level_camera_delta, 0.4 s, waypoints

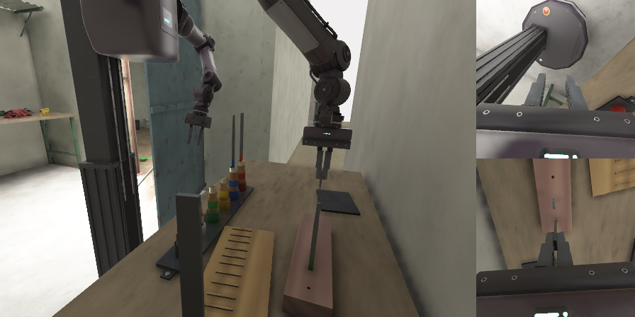R 220 206 577, -4 99 -9, -94 0 34, 4. L -189 223 1015, -20 95 -22, 98 21 5, 30. Base. Camera 379, 1 28 96, 100 -2 0

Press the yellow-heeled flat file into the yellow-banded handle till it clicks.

R500490500500500500496 L500500500 B500500500
